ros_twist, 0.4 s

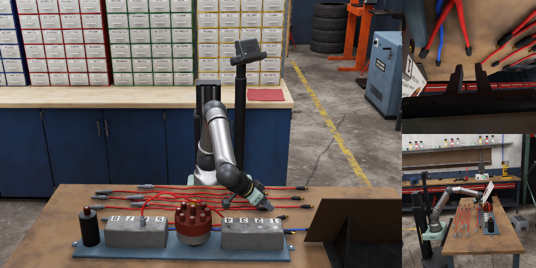R 544 222 75, -27 66 -70, -93 -38 0, 21. Base. Camera 1818 38 917, -91 -4 -41, -3 100 -2

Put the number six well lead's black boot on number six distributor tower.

twist: {linear: {x: -0.025, y: 0.063, z: -0.062}, angular: {x: -0.01, y: -0.02, z: 0.00}}
gripper: {position: 0.021}
cmd_vel: {linear: {x: 0.000, y: 0.000}, angular: {z: 0.000}}
